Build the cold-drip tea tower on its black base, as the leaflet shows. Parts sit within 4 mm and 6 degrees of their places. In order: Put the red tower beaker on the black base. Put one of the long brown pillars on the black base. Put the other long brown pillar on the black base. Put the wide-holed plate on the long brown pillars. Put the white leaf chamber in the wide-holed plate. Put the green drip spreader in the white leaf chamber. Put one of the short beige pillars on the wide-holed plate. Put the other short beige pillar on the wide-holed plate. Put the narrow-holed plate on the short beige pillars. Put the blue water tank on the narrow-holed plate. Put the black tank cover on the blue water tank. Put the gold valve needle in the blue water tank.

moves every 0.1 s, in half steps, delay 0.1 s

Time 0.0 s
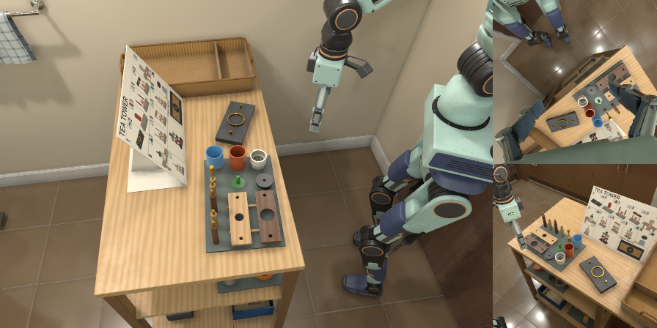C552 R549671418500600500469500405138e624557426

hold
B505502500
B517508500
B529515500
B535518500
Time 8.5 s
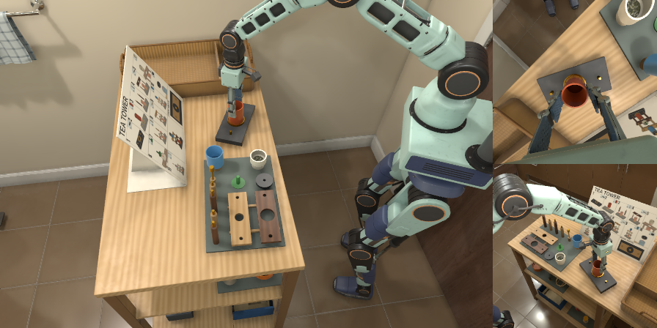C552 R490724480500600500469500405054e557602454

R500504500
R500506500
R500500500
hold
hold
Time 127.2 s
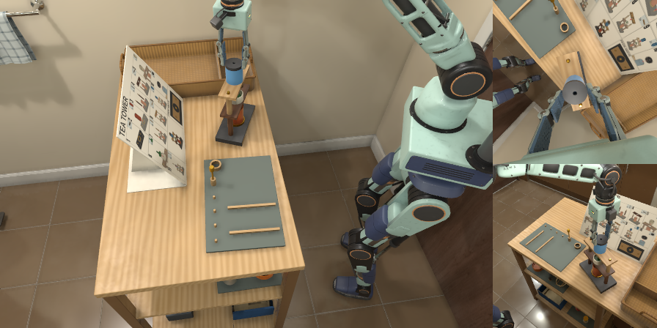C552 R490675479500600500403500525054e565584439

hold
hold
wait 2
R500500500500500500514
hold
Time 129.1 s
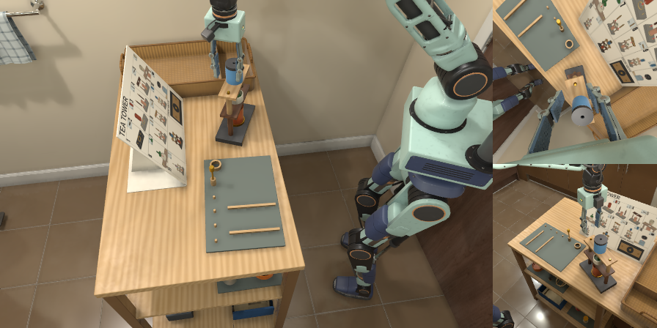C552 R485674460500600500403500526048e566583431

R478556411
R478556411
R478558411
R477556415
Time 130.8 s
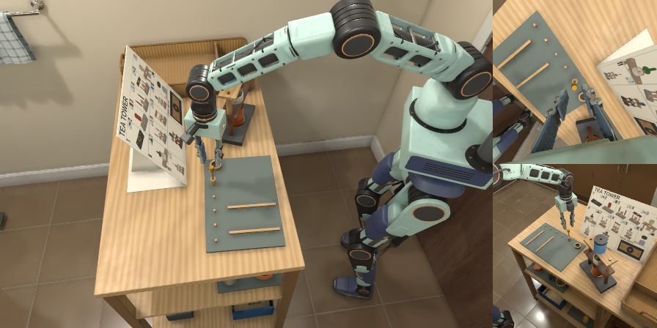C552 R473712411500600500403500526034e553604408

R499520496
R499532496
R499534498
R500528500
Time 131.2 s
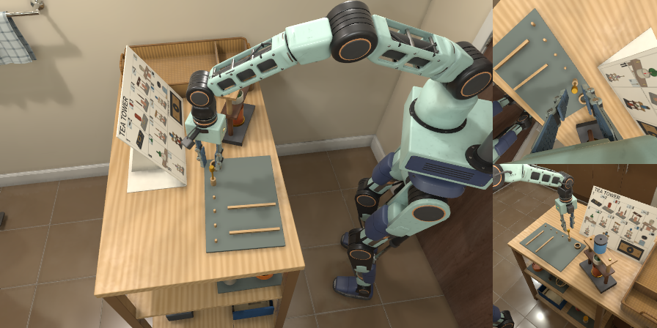C552 R473717411500600500403500526034e552606408

R500518500
R500510500
hold
hold
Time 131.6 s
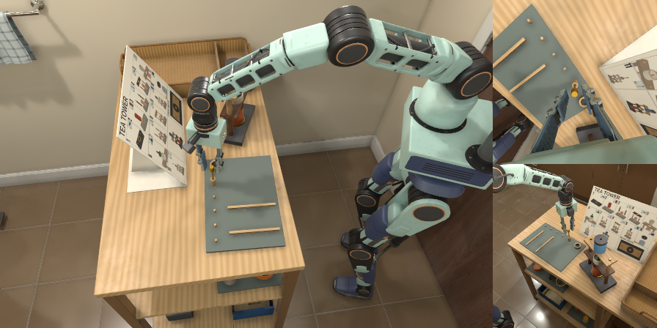C552 R473720411500600500403500526034e551609408

R500500500500500500476
hold
hold
hold
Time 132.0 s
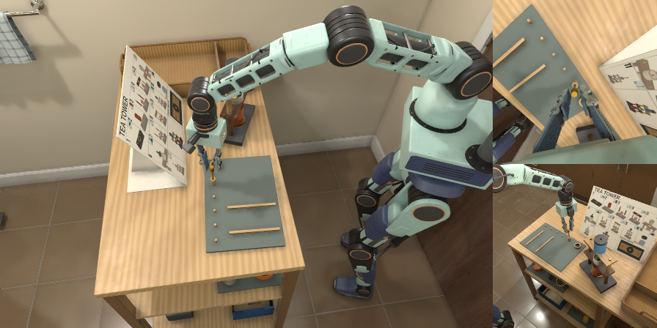C552 R473720411500600500403500526017e551609408

hold
hold
R500500500500500500494
R500500500500500500504
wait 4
R500484500
R500464500
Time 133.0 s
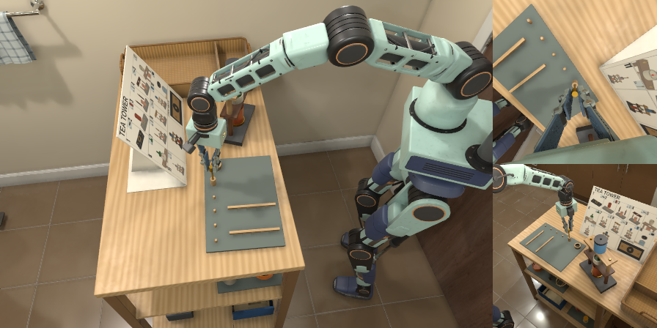C552 R473720411500600500403500526015e551609408

R502438501
R504420505
R509410516
R517410529
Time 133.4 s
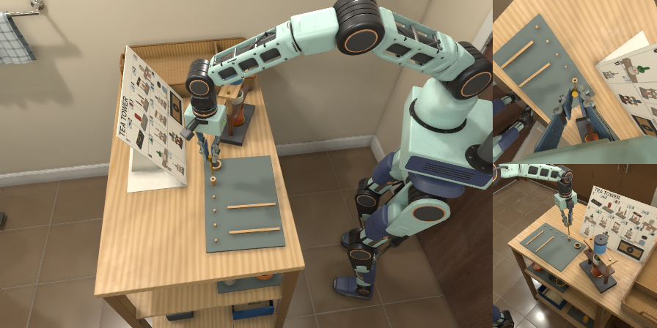C552 R474706412499600500403499526015e554602408

R522412541
R526414553
R529420563499500498500
R530428566
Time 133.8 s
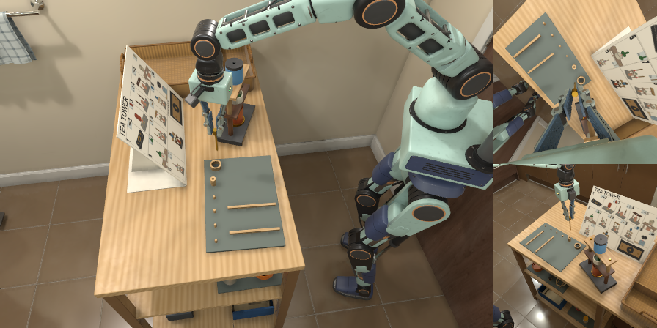C552 R478687421499600500403499526015e561589412

R529432571
R528436575
R525436580498500501500
R523438581
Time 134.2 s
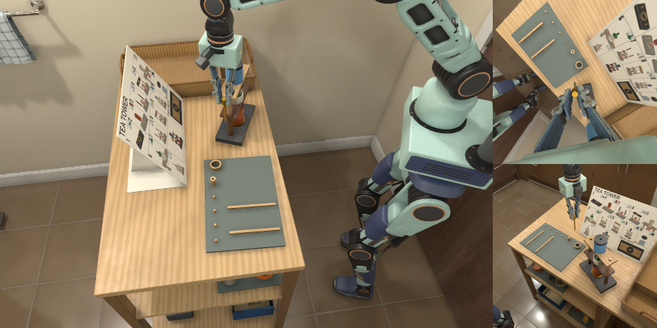C552 R485672437499600499403500525015e568581419

R521442581
R518442582
R514442583499500498500
R512446586
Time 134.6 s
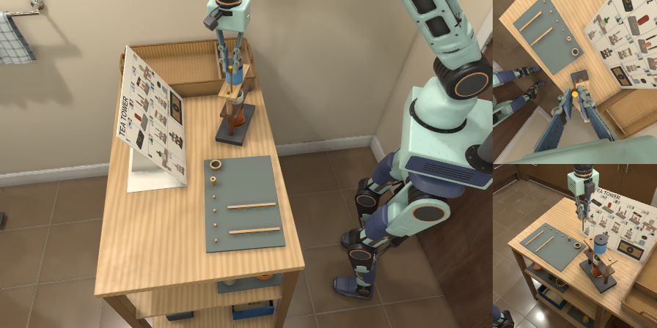C552 R489659455499600498403500525015e572576427

R510450591
R507458588
R504472578
R502490564
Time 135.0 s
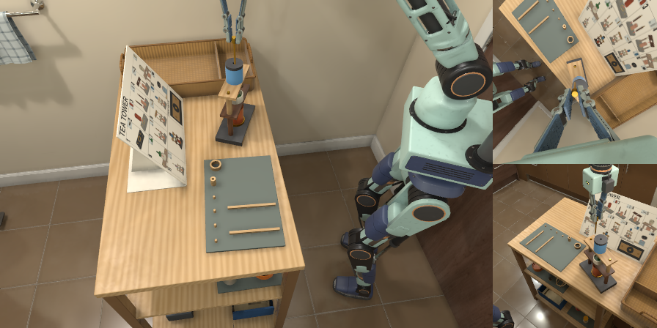C552 R491648475500600498403500525015e571578437

R499506540
R499516519
R500514506
hold
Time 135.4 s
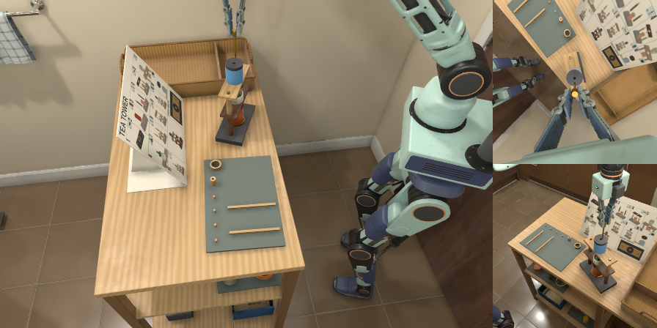C552 R491650482500600498403500525015e569581442

hold
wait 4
R499500498
R498502494
R497504490
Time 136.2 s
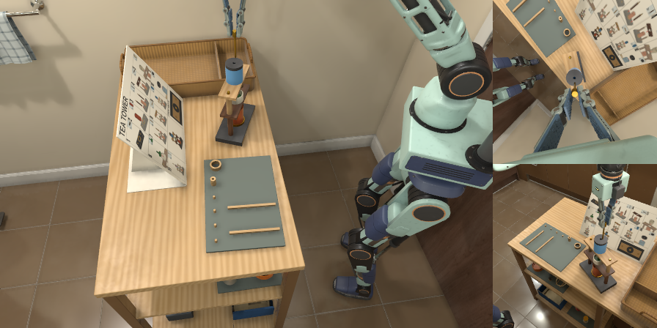C552 R491650482500600498403500525015e569581442

R497504490501500502500
R497502490
R497502490
R498506494
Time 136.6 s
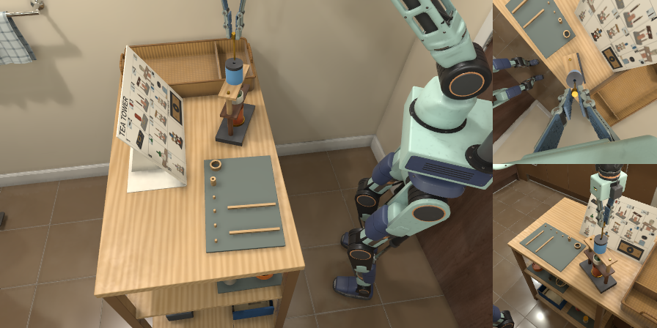C552 R490651480499600498403499525015e569581441

R499508498
R500508500
R500508500
R500510500
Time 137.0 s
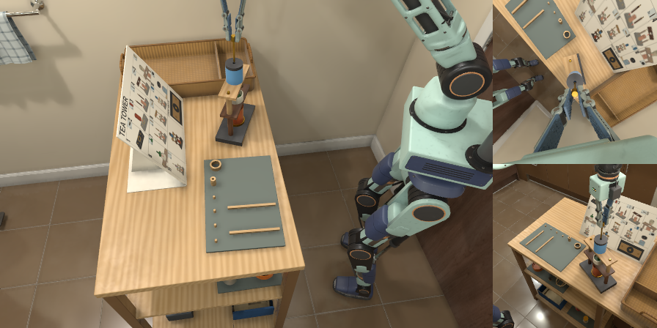C552 R490652479499600498403499525015e569581440

R500510500
R500510500
R500510500
R500510500
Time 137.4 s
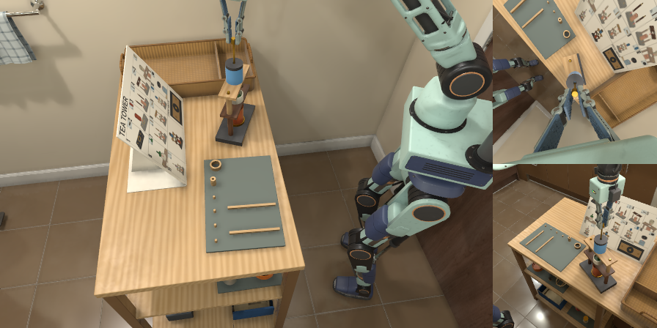C552 R490654479499600498403499525015e569581440

R500512500
R500512500
R500510500
R500510500
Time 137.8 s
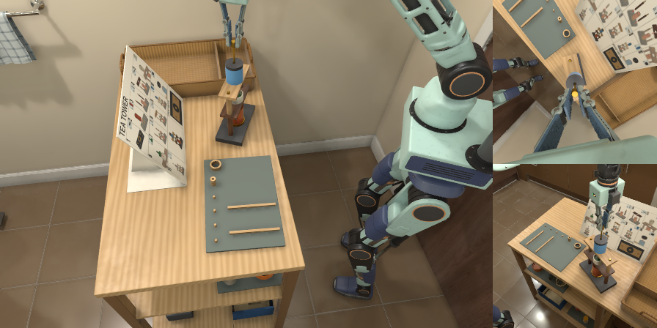C552 R490657479499600498403499525015e569581440

R500510500
R500510500
R500510500
R500512500
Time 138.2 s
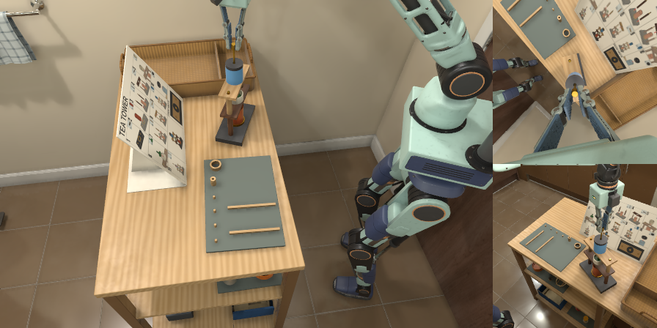C552 R490659480499600498403499525015e568581440

R500512500
R500510500
R500510500
R500510500
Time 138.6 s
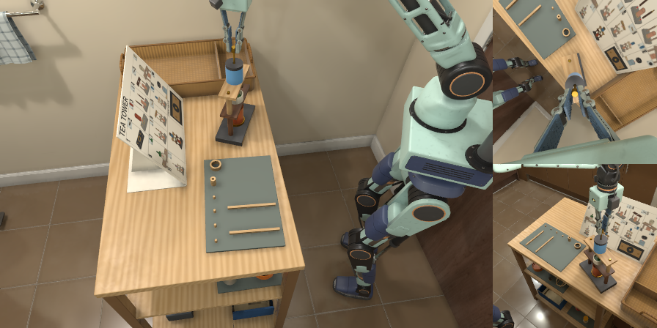C552 R490662480499600498403499526015e568581440

R500512500
R500512500
R500512500
R500510500
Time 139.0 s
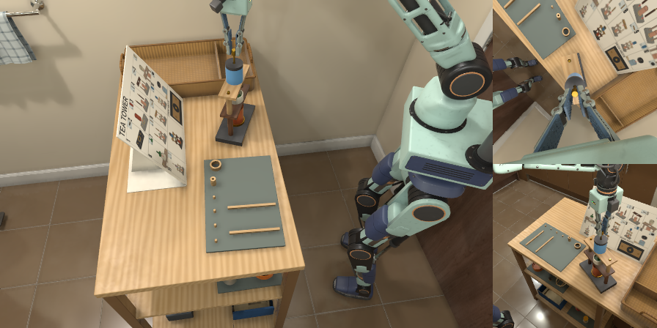C552 R490664480499600498403499526015e568582440

R500510500
R500510500
R499510498
R499512498
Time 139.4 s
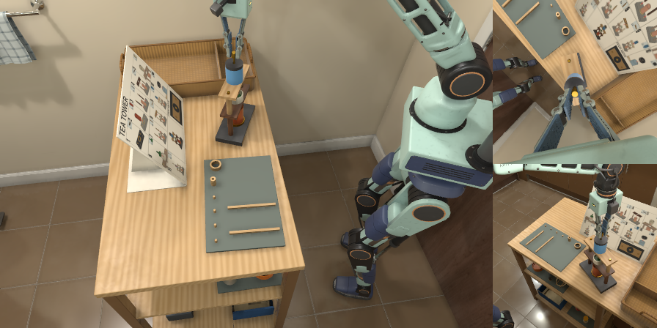C552 R490667480499600498403499526015e567582440

R500512500
R500510500
R500510500
R500510500
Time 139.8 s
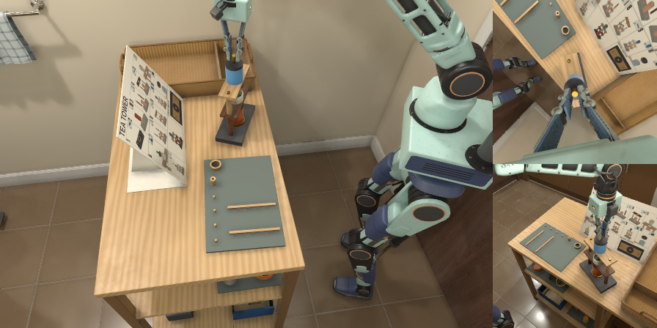C552 R490669479499600498403499526015e567583440

R500510500
R500510500
R500508500
R500504500
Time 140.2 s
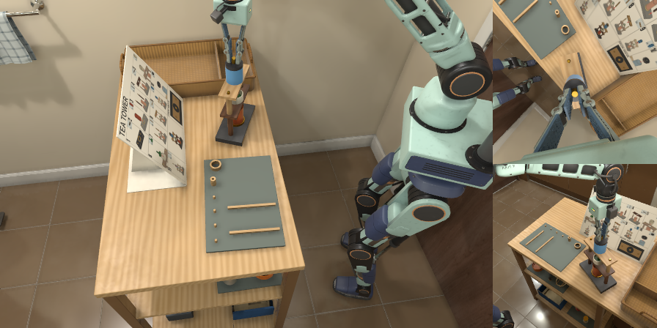C552 R490672480499600498403499526015e567583440

R500500500
hold
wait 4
R500500500500500500513
hold
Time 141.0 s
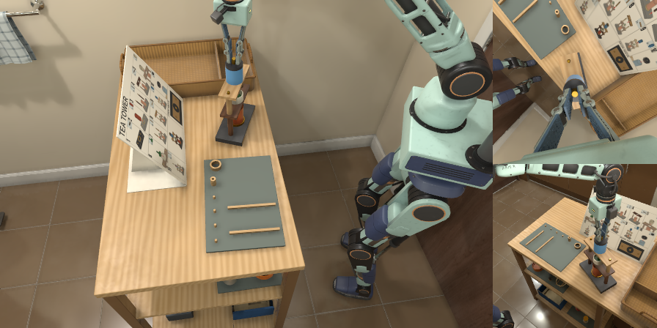C552 R490672479499600498403499526015e567583440

hold
hold
hold
hold
R500484500
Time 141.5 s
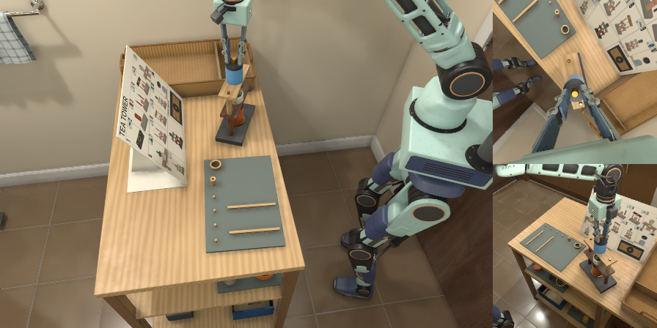C552 R490672479499600498403499526028e567583440

R502466499
R510446497
R521438492
R545448483
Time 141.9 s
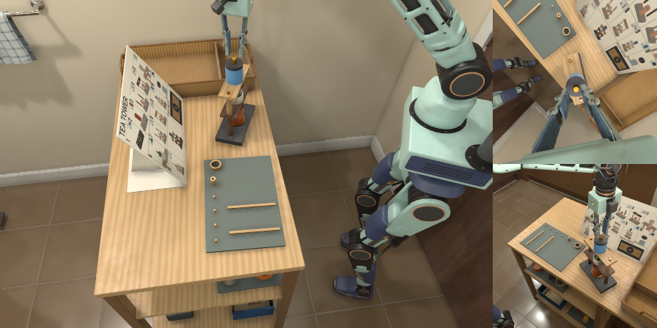C552 R491663479499600498403499526028e568581440

R569466474
R585482469
R589494468
R579500471
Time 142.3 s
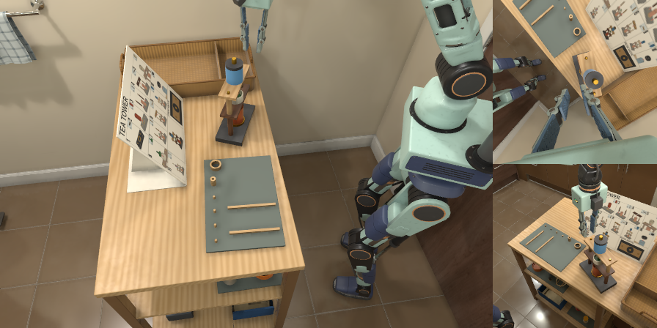C552 R507657473498600499403499526028e581569434

R564500475
R545502483
R530502489
R513500494
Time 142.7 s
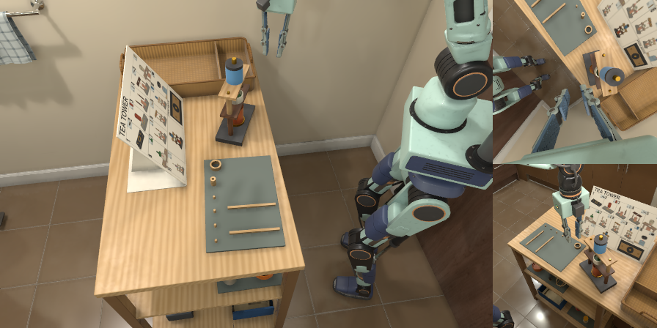C552 R520657468498600499403499526028e595561431

hold
R500500500
hold
hold
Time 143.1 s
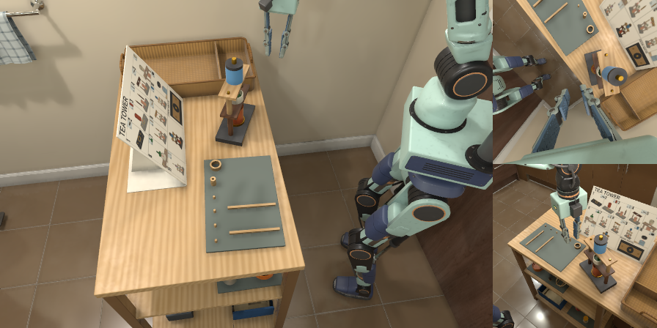C552 R520657468499600498403499526028e596561431

hold
hold
hold
hold
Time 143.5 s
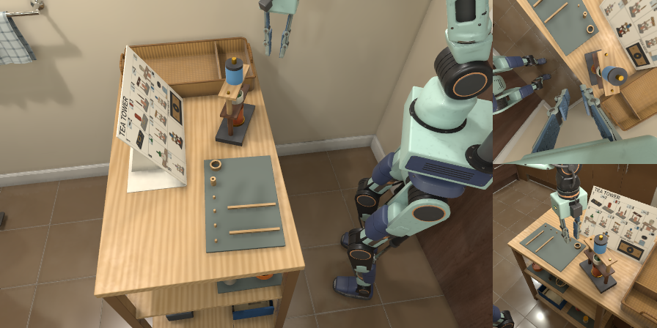C552 R520657468499600498403499526028e596561431

hold
hold
hold
hold
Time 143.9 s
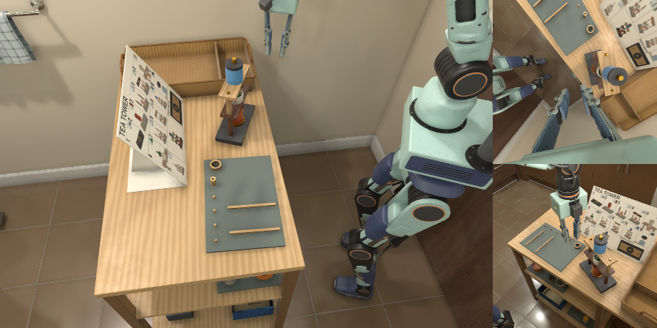C552 R520657468499600498403499526028e596561431

done
